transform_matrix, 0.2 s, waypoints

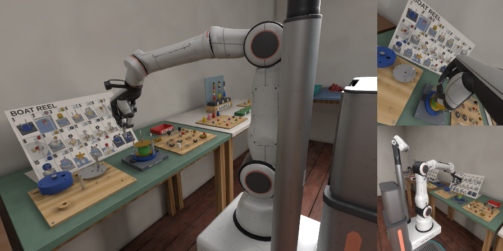R 606 121 177, 7 0 -100, 100 -7 7, 0, tips 24 52 154, 26 80 156, 9 63 89, -14 60 80, -31 59 73. Base. Camera -160 533 426, 66 -69 -30, -74 -67 -8
matrix: 0.070 0.995 0.069 0.606 0.998 -0.070 0.001 0.121 0.006 0.069 -0.998 0.177; gripper: 0.000; thumb: 0.024 0.052 0.154; index: 0.026 0.080 0.156; middle: 0.009 0.063 0.089; ring: -0.014 0.060 0.080; little: -0.031 0.059 0.073
base: 0.000 0.000 0.000

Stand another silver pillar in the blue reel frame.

matrix: 0.072 0.995 0.068 0.607 0.997 -0.072 -0.007 0.093 -0.002 0.069 -0.998 0.181; thumb: 0.025 0.057 0.152; index: 0.027 0.076 0.153; middle: 0.009 0.063 0.090; little: -0.030 0.059 0.073
